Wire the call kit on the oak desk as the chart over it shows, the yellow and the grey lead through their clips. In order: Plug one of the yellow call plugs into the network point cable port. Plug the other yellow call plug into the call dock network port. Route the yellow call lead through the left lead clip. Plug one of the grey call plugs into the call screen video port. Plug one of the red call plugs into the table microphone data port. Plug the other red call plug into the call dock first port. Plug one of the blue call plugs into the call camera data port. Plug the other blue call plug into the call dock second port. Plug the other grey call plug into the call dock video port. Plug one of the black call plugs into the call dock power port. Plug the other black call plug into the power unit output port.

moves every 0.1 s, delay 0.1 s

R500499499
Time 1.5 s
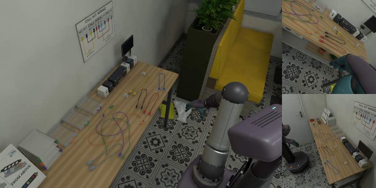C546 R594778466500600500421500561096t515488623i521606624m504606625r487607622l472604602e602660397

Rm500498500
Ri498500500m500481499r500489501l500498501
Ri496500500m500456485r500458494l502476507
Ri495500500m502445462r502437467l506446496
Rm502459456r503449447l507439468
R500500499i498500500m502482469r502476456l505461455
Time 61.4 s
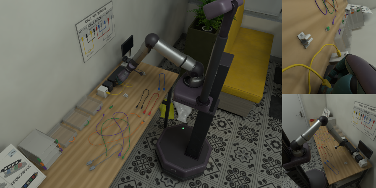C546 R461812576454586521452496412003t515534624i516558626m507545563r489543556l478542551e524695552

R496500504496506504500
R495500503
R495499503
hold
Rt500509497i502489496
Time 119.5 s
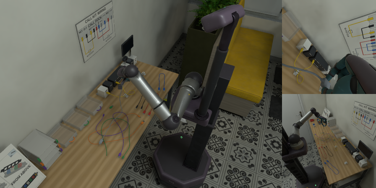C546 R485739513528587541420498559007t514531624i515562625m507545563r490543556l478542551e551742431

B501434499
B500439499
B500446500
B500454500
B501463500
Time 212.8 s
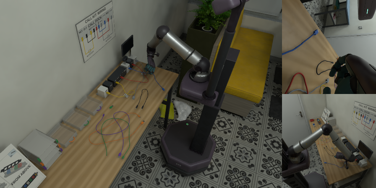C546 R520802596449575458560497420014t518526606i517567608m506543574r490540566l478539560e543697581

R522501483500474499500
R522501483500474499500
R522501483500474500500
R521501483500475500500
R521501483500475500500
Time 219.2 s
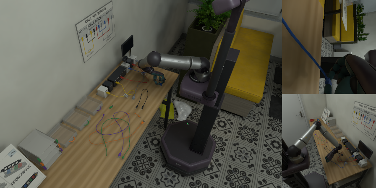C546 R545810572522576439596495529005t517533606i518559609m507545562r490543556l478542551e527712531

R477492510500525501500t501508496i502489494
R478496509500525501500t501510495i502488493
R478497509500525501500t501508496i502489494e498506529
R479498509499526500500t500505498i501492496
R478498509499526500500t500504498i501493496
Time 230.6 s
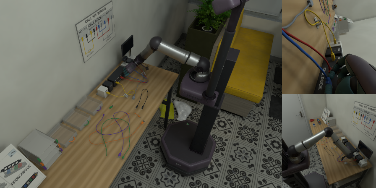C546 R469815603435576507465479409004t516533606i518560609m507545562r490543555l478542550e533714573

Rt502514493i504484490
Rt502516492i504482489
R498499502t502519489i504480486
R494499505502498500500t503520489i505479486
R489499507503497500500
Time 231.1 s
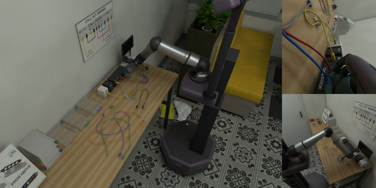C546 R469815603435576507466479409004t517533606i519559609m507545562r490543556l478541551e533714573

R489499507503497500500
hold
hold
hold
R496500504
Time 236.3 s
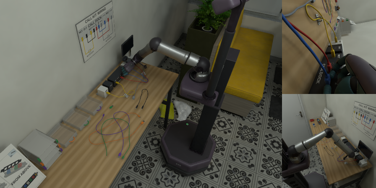C546 R466814606435575507469482407009t519530607i518563609m507545562r490543556l478541551e533716574

Rt499498500
Rt499498499
hold
hold
Rt499498500
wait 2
R504491500
R508482499501500500500
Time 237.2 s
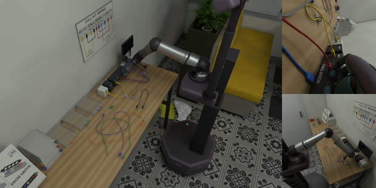C546 R466814606435576507469482407012t518528605i518564609m507545562r490543556l478541551e533715574

R515473496502502500500t498499501
R522470491504505499500t499501501i499502500m500500501r500500501l500500501
R527470485507509498500t500502501i499501499m500499505r500498503l500499503e505455467
R529472482509512497500i500500499m500498507r500499503l501497504
R527478482509511497500m500498507r500498506l501498505
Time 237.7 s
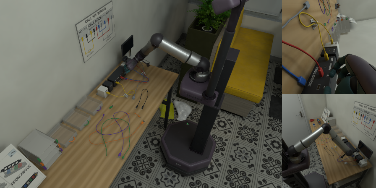C546 R474804603437576517461488408011t517529607i517565608m507544567r490542559l478540553e535701565

R522484486507509498500m500500506l500499503
R515490491505506499500m500500505r500500504l500500502
Rr500500502l500500502
Rr500500502
R502499500l501500502
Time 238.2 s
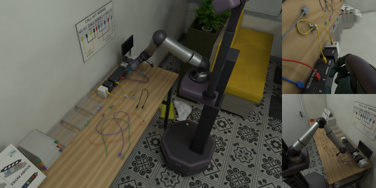C546 R479799599440575528453495412010t517529607i518565608m507543574r490541564l478539558e537692558

Rr500500502l501500502
hold
Rl500500501
Rt501497504i499504505r500499500
Rt500487514i497516515
Rt501475517i497531516
Rt500467512i499534508
Rt498472503
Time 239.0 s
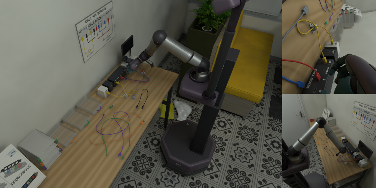C546 R479799599440575528453495412041t518511623i514590625m507543574r490540566l479539560e537692557

Rt497483499i501510498
hold
hold
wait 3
Rt500501500i500498501
R500501501500499499500t500511501i500481502
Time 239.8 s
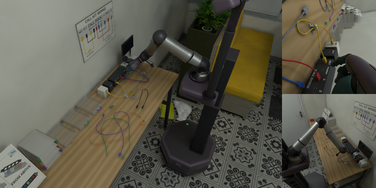C546 R479799599440575528453495412071t515488623i515605623m507543574r490540566l479539560e537692557

R499502502500497499500t500516501
R498504502499496498500t500515501
R497505503499495498500t500513500i500489500
R496506503499495497500t500513500i500488500
R495507503500494497500t500513500i500488500
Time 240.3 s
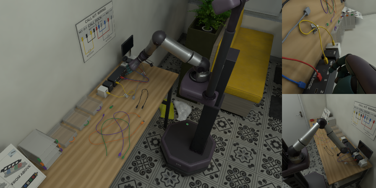C546 R478801600441577524458496409037t515510624i515580626m507543574r490540566l479539560e536695559

R495508503500493497500t500511500i500488500
R495509504500493497500t500509500i500490500
R495509504499493497500t500509500i500495500
R495509504499493497500t500501499i500496499
R494508504499493497500t501512497i502485496m500500499r500501498l500501498
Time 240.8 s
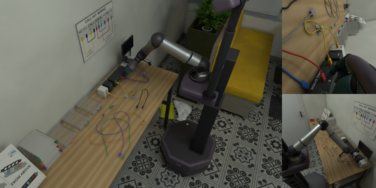C546 R476805601442579518466497406016t515524624i515567625m507543574r490540566l479539560e534700562

R494508504499493497500t500503499i500496499m500500501r500501500l500501500
R494508504500493497500t501515496i502487496m500500498r500500498l500500499
R495509504500493497500t499498501i498507502m500500501r500500501l500500501
R496508503500493497500t500504499i500496499m500500499r499500500l501500500
R496507503499494497500t499492503i498508503m500500502r500500501l500500501
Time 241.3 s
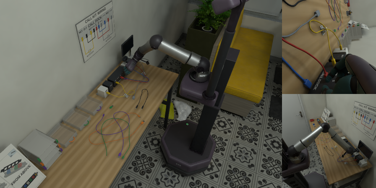C546 R473809602444582512475498403005t516532623i516560624m507543573r490540565l479539559e532706564

R497506503499495498500t499496502i499506502r500500501
R497505502500496498500i499507502
R498504502500497498500
R498502501500497499500
hold
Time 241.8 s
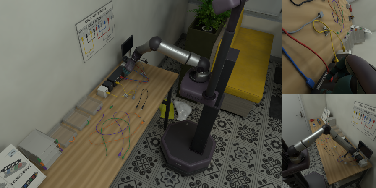C546 R472811603446584509481498402012t515527625i515565626m507543575r490540566l478539560e531710566

R500500501500499500500
hold
hold
hold
R503507500
R504514499
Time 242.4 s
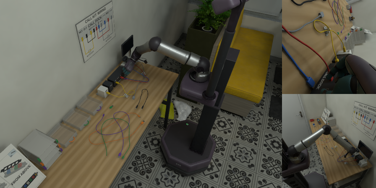C546 R471811603446584508482498402012t515527625i515565626m507543575r490540566l478539560e531710567

R504519499
R503519500
R502518500
R502516500
R501514500
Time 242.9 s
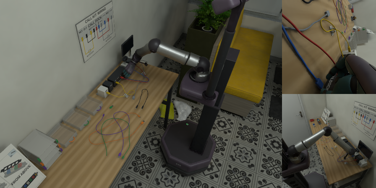C546 R472819603446584508482498402012t515527625i515565626m507543575r490540566l478539560e530715568

R501513500
R501509500
hold
Rt501500500
Rt502500500
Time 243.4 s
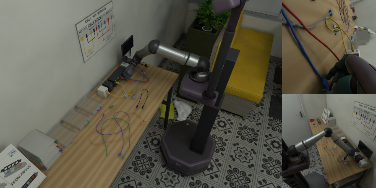C546 R472822603446584508482498402012t514528624i515566626m507543575r490540566l478539560e530718569

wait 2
Rt502505500i501494500
hold
Ri501493500
Rt501505500i501491499
Rt501505500i501491499
Rt501503500
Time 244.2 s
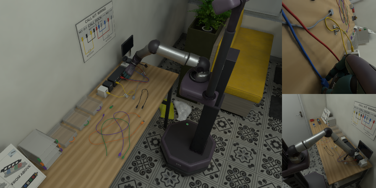C546 R472822603446584508482498402005t514532625i515561627m507543575r490540566l478539560e530718569

Rt501506498i501490497m499500499r500500499
Rt502512496i503484495m500500497r500500497l501500498
Rt502516495i503481493
Rm500500497r500500497l501501497
Rm500500497r500500497
Ri503482494m500500497r500500497l501500498
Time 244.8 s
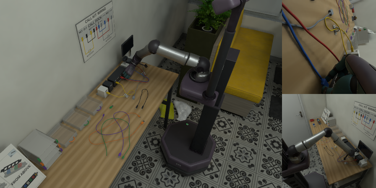C546 R472822603446584508482497402003t514534624i515559627m506543571r490540563l479540557e530718569

Rm500500497r500500497l500500498
hold
Rm500500497r500500497l500500498
hold
Rm500500497r500501498l500501498
R504499500t502517495i504480493m500500497l500501498
R507494498t502517494i504479492r499501499
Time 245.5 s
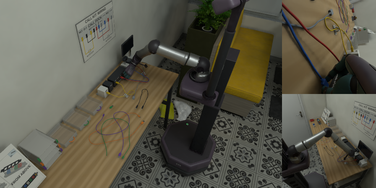C546 R472822603446584508482497402003t514534624i515559627m507544566r490541558l479541553e530718569

R508488497500504499500m500501498r499501499l500501498
R507483496500509500500
R503479496501514500500t503513496i500485495m500501499r500501499
R501479496501519501500t503509498i499490497r500501499
R499481497501519500500t504510497i500489496r500501500l500500501
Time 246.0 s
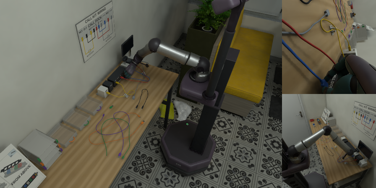C546 R474817602447584513472498404004t514533625i517558627m507545563r490542556l478542551e531709565

R498484498500517500500m500500501
R498489499500512500500r500500501
Rt501511497i501490497
R500497500
hold
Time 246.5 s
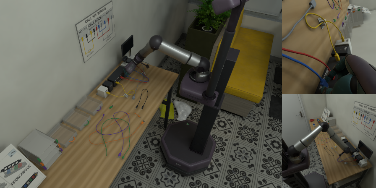C546 R473812602450584523455498411005t516532625i516558626m507545564r490542557l478542552e532703561

hold
R498498501
R496497502500499501500
R495498503
R495498503
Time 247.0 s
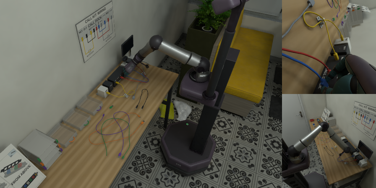C546 R472811602450583523455498411004t515532625i516559626m507545564r490542557l478542552e532704561

R495499503500499500500
R496499502
R497499502t500511497i502489497
Rt499513497i502487496
Rt499515496i503485495r500501499
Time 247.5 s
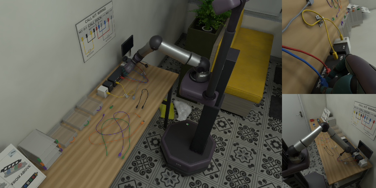C546 R470811603450584523456498410004t517533625i516558627m507545564r490542557l478542552e532704561

Rt499516495i503484494m500500499l501500499
Rt499517494i503482493
Rt499519494i502481493
R499500501
Rt499521493i502480492
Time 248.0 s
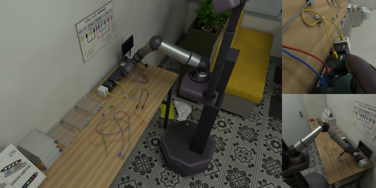C546 R470811603450584523456498410004t517533625i516558626m507545563r490543556l478542551e532705561

R498500502502496500500i503479491
R496499504505493499500
R495499505506490498500t499521492
R494499505506491498500
R494499505505493498500
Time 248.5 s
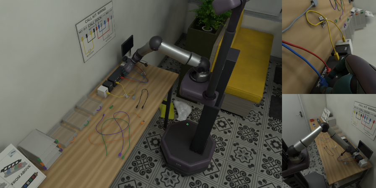C546 R470811603450584523464503407003t518534625i516558626m507545563r490543556l478542551e531706561

hold
hold
R495500503t496520493i504477491
hold
hold
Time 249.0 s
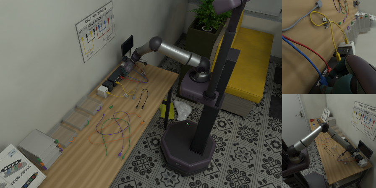C546 R470811603451584523467506406003t519534624i515559626m507545563r490543556l478542551e531706560

R495500504502498501500
R495500504503495500500t494519493
hold
R495500504
hold
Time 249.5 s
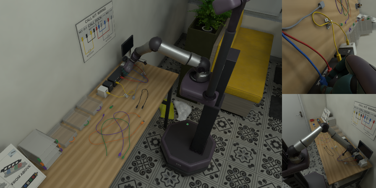C546 R470811604450584523471508405003t518534624i516559626m507545563r490543556l478542551e531707560

hold
R499500501
R501500499
R502500499
hold
